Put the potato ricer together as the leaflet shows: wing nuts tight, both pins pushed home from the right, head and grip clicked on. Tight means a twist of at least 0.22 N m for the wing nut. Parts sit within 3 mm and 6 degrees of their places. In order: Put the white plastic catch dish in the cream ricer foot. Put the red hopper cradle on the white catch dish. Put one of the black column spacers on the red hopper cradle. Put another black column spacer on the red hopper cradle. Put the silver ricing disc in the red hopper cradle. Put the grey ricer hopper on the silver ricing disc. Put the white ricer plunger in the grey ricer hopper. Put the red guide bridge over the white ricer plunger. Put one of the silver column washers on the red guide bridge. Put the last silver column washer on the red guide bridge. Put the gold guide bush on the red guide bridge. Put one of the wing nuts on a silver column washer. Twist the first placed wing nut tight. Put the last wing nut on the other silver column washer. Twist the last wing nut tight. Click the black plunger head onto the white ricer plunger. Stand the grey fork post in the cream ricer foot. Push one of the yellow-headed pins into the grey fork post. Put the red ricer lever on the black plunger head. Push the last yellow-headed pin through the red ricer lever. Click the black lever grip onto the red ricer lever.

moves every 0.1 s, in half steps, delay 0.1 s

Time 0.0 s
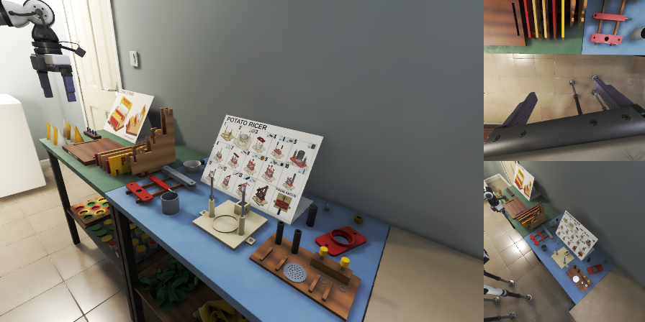C522 R352537439500600500591500458110e286499380

hold
B501498500
B504493500
B508486500
B512478500
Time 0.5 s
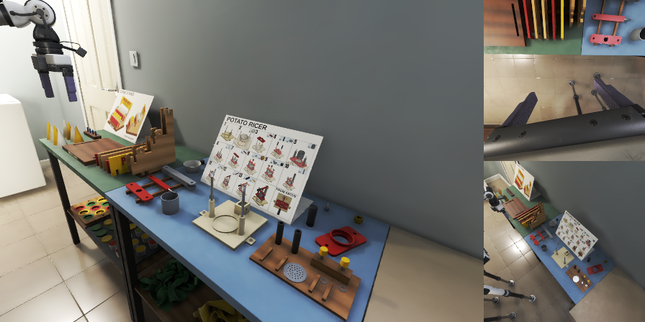C522 R354537439500600500591500458110e289499380

B516472500
B519467500
B521463500
B523461499
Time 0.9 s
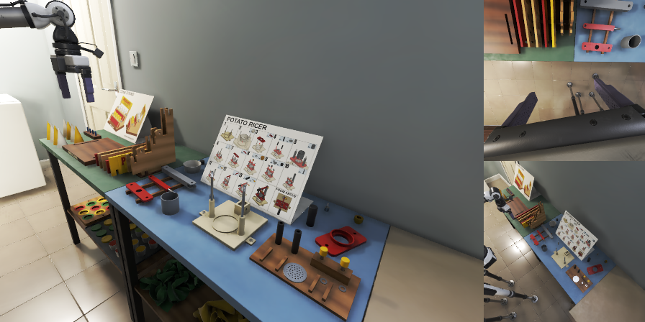C522 R370537441500600500591500458110e305499382

B523459499
B523459500
B522461500
B521464500
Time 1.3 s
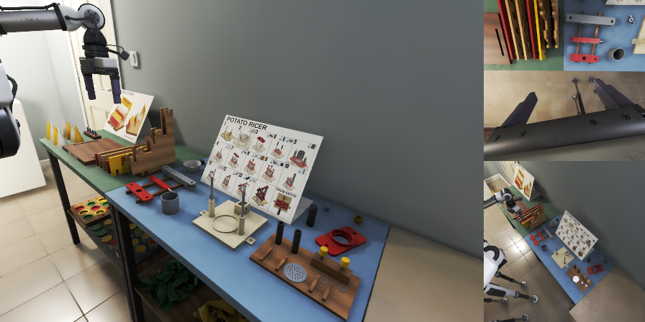C522 R390537442500600500591500458110e324499383

B519467500
B516472500
B512479500
B508486500
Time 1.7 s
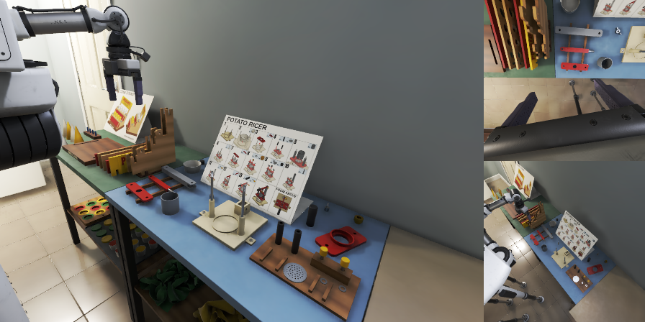C522 R403537443500600500591500458110e336499384

B505493500
hold
hold
hold
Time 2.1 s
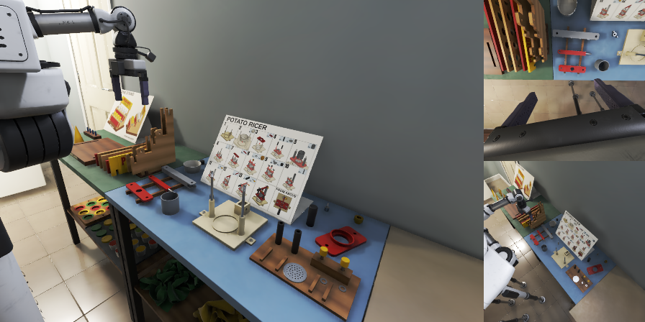C522 R406537444500600500591500458110e341499385

hold
hold
hold
hold
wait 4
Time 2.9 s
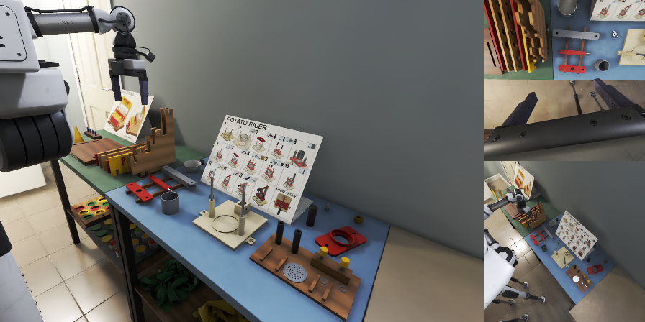C522 R406537444500600500591500458110e341499385

hold
R502490504500496500488
R510486510500492500500
R525510528500488500500
R539544545500484500500
R546570556500482500500e533516553
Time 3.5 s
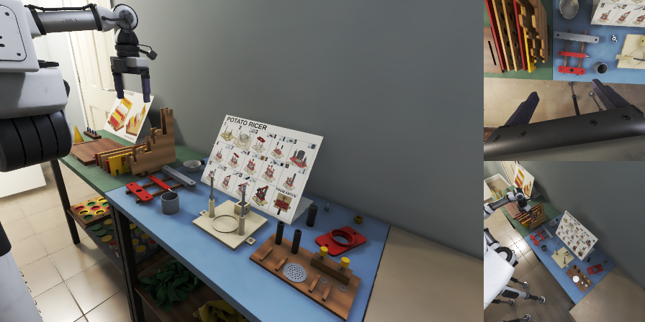C522 R408537446500600500593500463098e343498388

R550578558500480500500e536522556
R549582555500480500500e539526555
R549584555501480498500e539530552
R548584557503480500500
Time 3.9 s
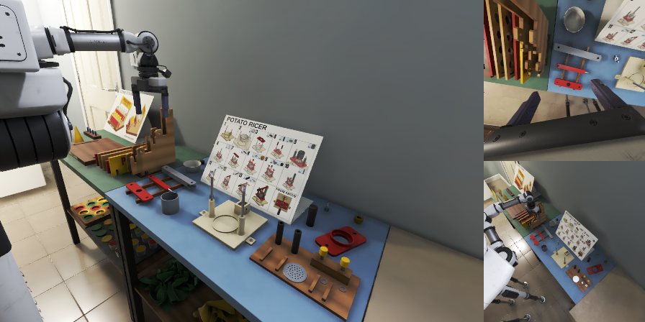C522 R418552458500600499597500476098e351502400

R548584557503480500500
R548584557500480500500
R548584557500478500500e554544551
R549586555501478498500e555544547
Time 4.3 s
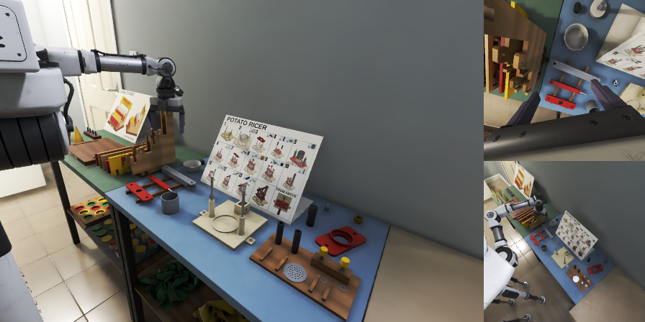C522 R430572472500600499600500493098e363513414

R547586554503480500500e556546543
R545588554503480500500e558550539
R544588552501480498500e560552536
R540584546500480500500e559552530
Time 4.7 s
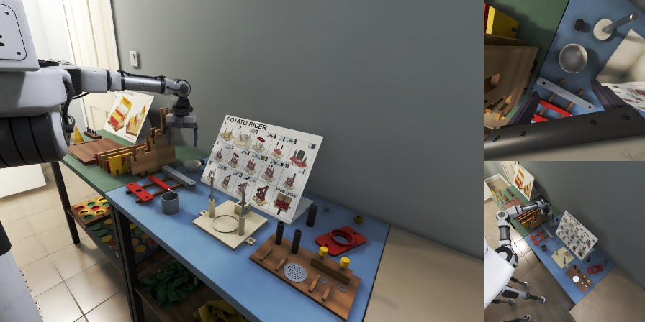C522 R438588481500600500600500506098e373520420

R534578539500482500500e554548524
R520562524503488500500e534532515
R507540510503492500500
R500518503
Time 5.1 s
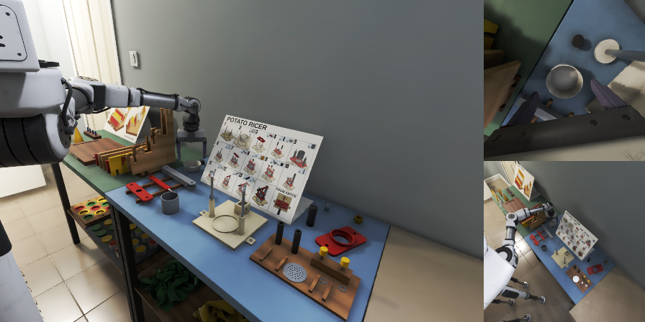C522 R445605489500600499598500518098e383530426

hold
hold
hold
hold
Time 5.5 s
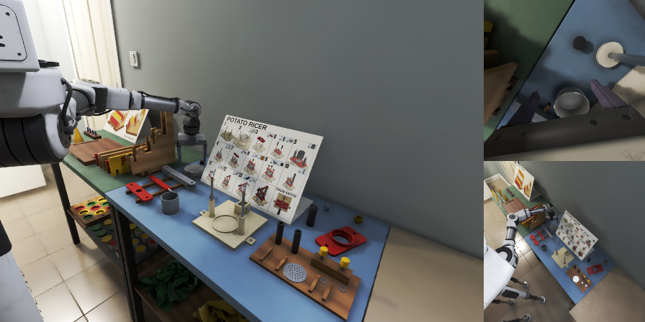C522 R445607490500600500598500520098e384531426

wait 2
R501492498500496500500
R502482494500490500500
R509480474500478500500
R514486453500468500500
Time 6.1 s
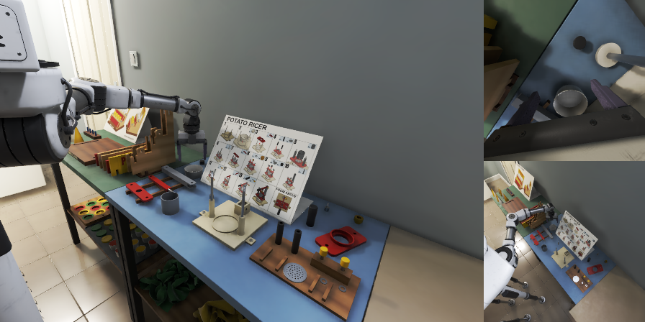C522 R446604489500600500597500525098e383530426

R517498443500464500500
R516510447498464499500
R510518465498472499500e492496497
R503518485500484500500
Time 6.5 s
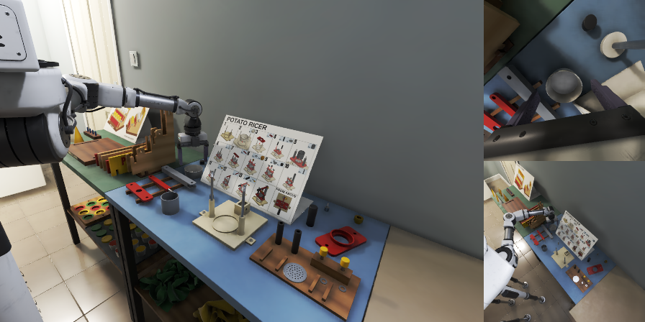C522 R449605478500600500587500549098e379528424

R501510498500494500500
hold
hold
hold
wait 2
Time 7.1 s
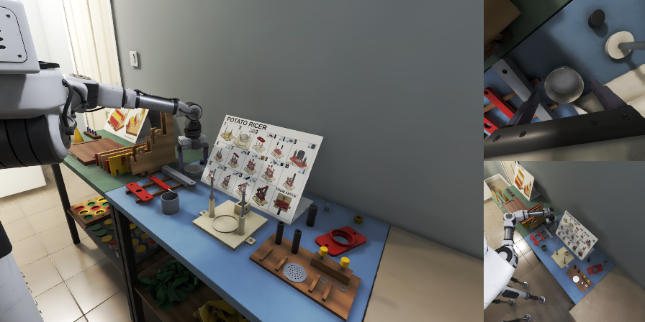C522 R449607477500600500585500553098e379528424

hold
R500508500
R500518500
R498528499
R500532500
R500530500
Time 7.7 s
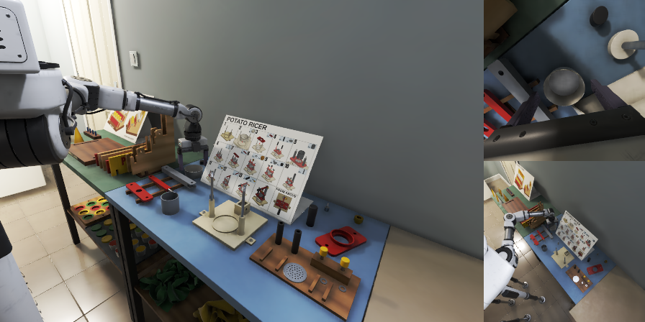C522 R449611477500600500585500553098e379531424

R501524498
R500512500
R500504500
hold
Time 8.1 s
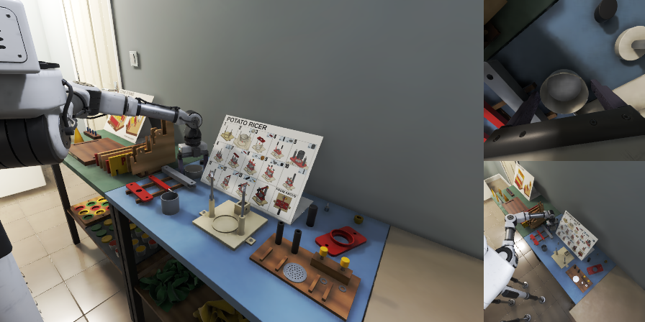C522 R449615477500600500585500553098e379533424

R500500500499500502478
hold
hold
hold
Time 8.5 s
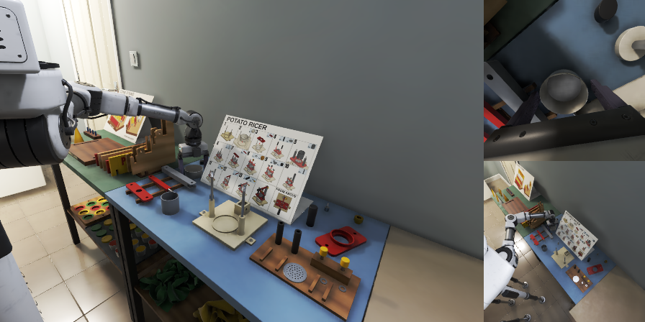C522 R449615477500600499585501553097e380533424

hold
hold
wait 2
R500488500
R500472500
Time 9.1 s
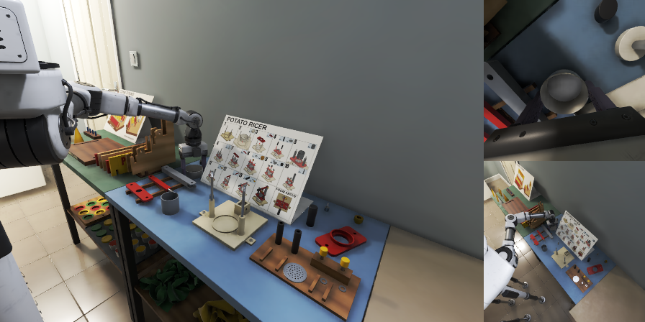C522 R449615477500600499585501553078e380533424

R500444500e494464495
R500420497500502500500
R506406485500506500500
R516406467500508500500
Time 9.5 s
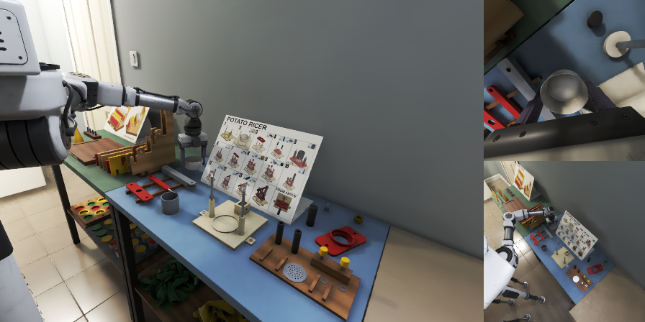C522 R449602476500600500586500552078e379527424

R526414447500510500500e494446491
R532426432500510500500e497446490
R537438421500508500500
R541448416500508500500
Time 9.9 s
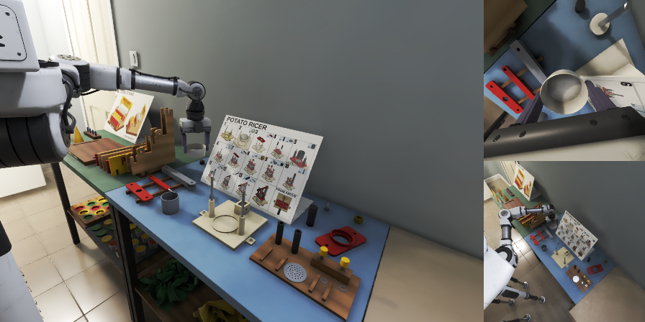C522 R456583462500600501589500545078e377514421

R544454411498510499500
R544458408497510500500e512468497
R544464408497510500500e518468498
R545468407500510500500e523472499
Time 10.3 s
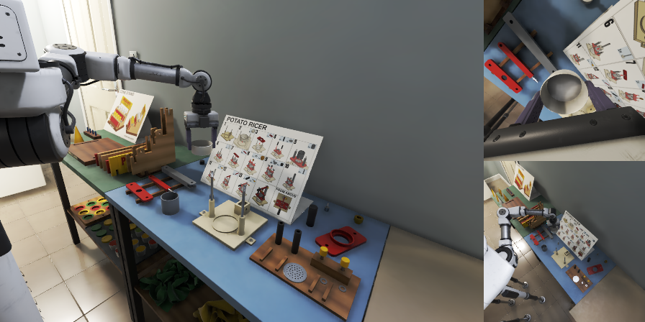C522 R464575446500600500592500540078e378509420

R546472405500510500500e526478502
R546474405500510500500e533484506
R546478405497510500500e537510517
R546482405498510499500e542514518
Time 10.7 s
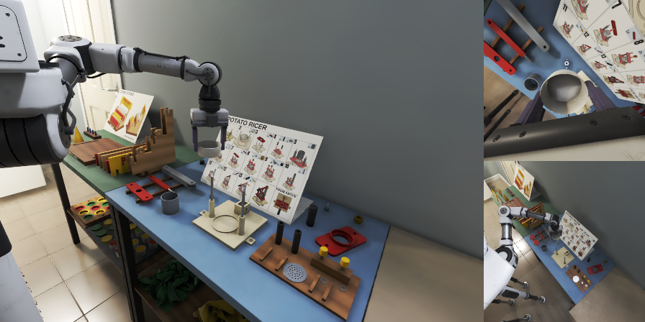C522 R476568423500600500595500532078e385505422

R546488405498510499500
R547492403500510500500
R547502403500510500500
R544516408498510499500
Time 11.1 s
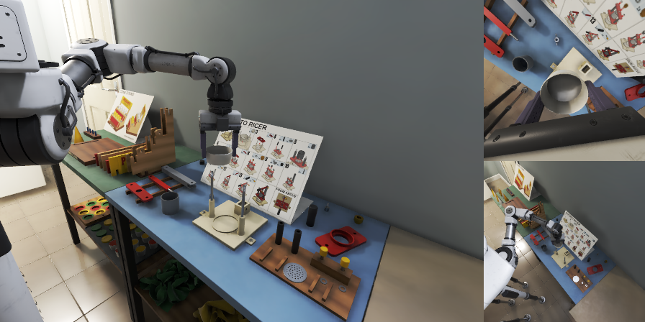C522 R486567403500600500597500525078e398504424

R532544432497508500500e557508509
R519572460499506502500e542520510
R509586484500504500500e523534512
R502590497e513542512
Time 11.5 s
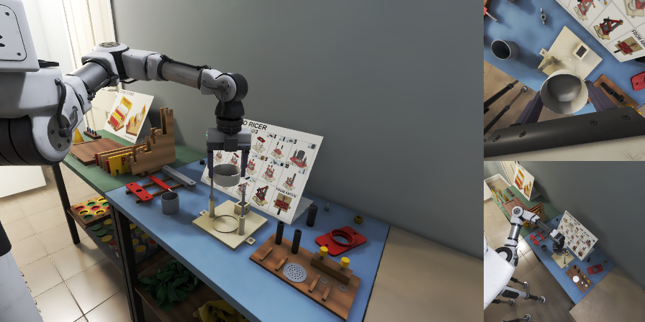C522 R490580393499600500598501520078e408508426

R500590500e508544513
R500588500e512544511
R500586500e513544509
R500580500e511542508
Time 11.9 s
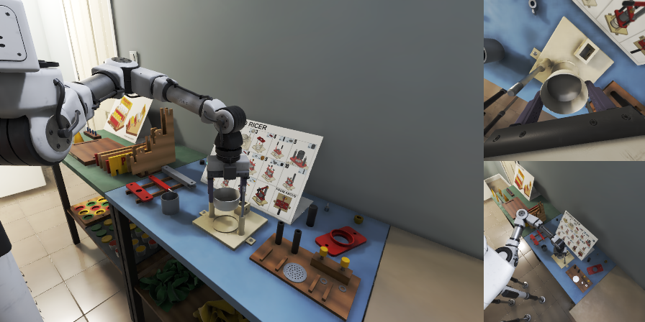C522 R490597393500600499598500520078e410515428

R500560500e505532506
R500538500e502518504
R500516500
R500504500
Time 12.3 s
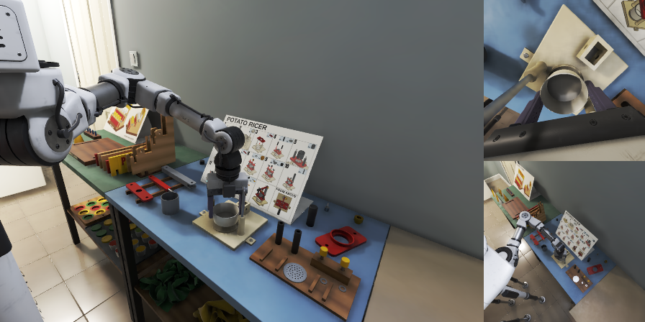C522 R490608392500600499598500520078e412523429

hold
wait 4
R500506500
R502510501
R502512501
